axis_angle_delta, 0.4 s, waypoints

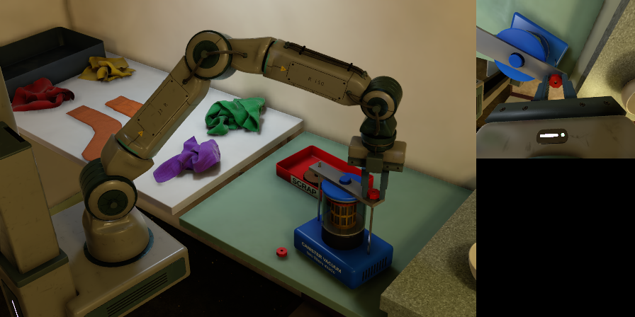R 460 -432 1021, 0 0 -100, 50 -87 0, 25. Base. Camera -426 -1059 1792, 54 65 -54, 75 -66 -5

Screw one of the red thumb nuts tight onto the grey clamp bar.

position: 0.0 -0.1 -0.1; rotation: 0.00 0.02 -1.00 27.0; gripper: 2.0
base: 0.0 0.0 0.0
